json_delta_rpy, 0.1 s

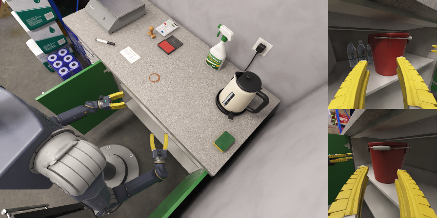R 382 -299 692, 85 53 7, 53 -84 -10, 70. L 486 47 690, 68 -73 8, -73 -67 8, 71. Camera 99 -452 1773, 39 18 -90, 49 -87 4

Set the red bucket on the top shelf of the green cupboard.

{"done": true}
